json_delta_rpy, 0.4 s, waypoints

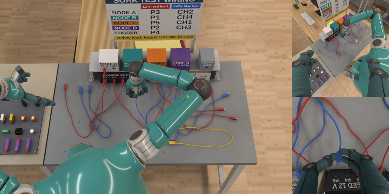R 382 -369 940, 5 2 -100, 41 91 4, 7, tips 0 -16 144, 12 8 145, -12 8 146. L 295 29 1414, 19 -60 -78, -95 -30 0, 126, tips 0 75 145, 12 -74 147, -12 -74 147. Base. Camera -440 -32 2433, 45 -22 -86, -46 -89 -2

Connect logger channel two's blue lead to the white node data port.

{"right": {"position": {"x": 26.9, "y": 29.4, "z": 41.3}, "rotation": {"roll": 0.0, "pitch": -0.1, "yaw": 1.9}, "grip": 0.00, "thumb": {"thumb_x": 0.0, "thumb_y": 15.8, "thumb_z": -7.1}, "index": {"index_x": 0.0, "index_y": -11.2, "index_z": -5.1}, "middle": {"middle_x": 0.0, "middle_y": -13.3, "middle_z": -6.1}}, "left": {"position": {"x": 0.6, "y": 0.0, "z": -0.4}}, "base": {"forward": 0.0, "left": -0.1, "turn_left": 0.0}}
